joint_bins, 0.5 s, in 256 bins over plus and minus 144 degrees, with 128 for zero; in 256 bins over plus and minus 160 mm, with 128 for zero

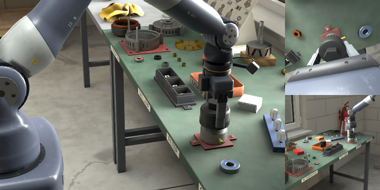R joints -12 53 72 0 54 -163, 580 107 77, 0 0 -100, -10 -99 0, 75. Torso joints 462. Camera 121 -892 649, 23 87 -43, 97 -26 0

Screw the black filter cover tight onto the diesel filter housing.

128 129 128 128 128 138 139 128
